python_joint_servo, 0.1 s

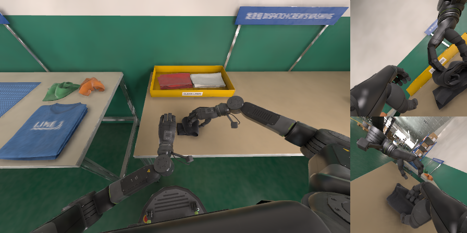R joints 51 57 -64 94 122 -49 -72, 446 -179 28, 6 34 -94, 16 92 35, 41, tips 15 19 124, 21 75 125, 4 74 125, -13 74 121, -28 78 110. L joints 22 15 -68 109 -64 -62 71, 451 -41 65, 83 -5 -55, -53 21 -82, 50, tips 15 -14 124, 21 -79 125, 4 -79 125, -13 -80 122, -27 -82 110. Torso joints 275. Base. Head -8 48. Camera 96 -13 559, 62 -9 -78, -14 -99 1
right.servo_j([0.885, 1.003, -1.112, 1.640, 2.126, -0.864, -1.260])
right.gripper.move(0.041)
right.move_thumb(0.015, 0.019, 0.124)
right.move_index(0.021, 0.075, 0.125)
right.move_middle(0.004, 0.074, 0.125)
right.move_ring(-0.013, 0.074, 0.121)
right.move_little(-0.028, 0.078, 0.110)
left.servo_j([0.376, 0.263, -1.192, 1.900, -1.124, -1.082, 1.231])
left.gripper.move(0.050)
left.move_thumb(0.015, -0.014, 0.124)
left.move_index(0.021, -0.079, 0.125)
left.move_middle(0.004, -0.079, 0.125)
left.move_ring(-0.013, -0.080, 0.122)
left.move_little(-0.027, -0.082, 0.110)
torso.move(0.275)
base.move(0.000, 0.000, 0.000)
head.move(-0.139, 0.837)

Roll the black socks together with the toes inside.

right.servo_j([0.890, 0.998, -1.114, 1.642, 2.118, -0.861, -1.249])
right.gripper.move(0.033)
right.move_thumb(0.015, 0.022, 0.124)
right.move_index(0.021, 0.070, 0.125)
right.move_middle(0.004, 0.069, 0.125)
right.move_ring(-0.013, 0.069, 0.121)
right.move_little(-0.028, 0.074, 0.109)
left.move_ring(-0.013, -0.081, 0.122)
